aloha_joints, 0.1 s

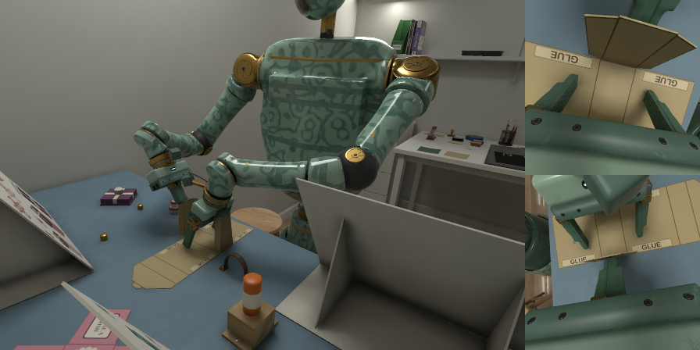R joints 17 34 -8 110 109 -119 -22, 408 -227 74, 1 55 -84, 100 -3 0, 0. L joints 63 -5 -86 71 83 -75 4, 412 -163 16, -1 -38 -93, -100 3 0, 100. Torso joints 323. Base. Camera 954 333 454, -81 -47 -34, -52 85 4
[1.103, -0.082, -1.505, 1.241, 1.448, -1.308, 0.065, 0.91, 0.289, 0.594, -0.142, 1.913, 1.904, -2.078, -0.383, 0.00, 0.323, 0.000, 0.000, 0.000]

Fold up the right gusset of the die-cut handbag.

[1.095, -0.085, -1.508, 1.227, 1.440, -1.298, 0.052, 0.91, 0.263, 0.496, -0.137, 1.873, 1.837, -2.030, -0.461, 0.00, 0.322, 0.000, 0.000, 0.000]
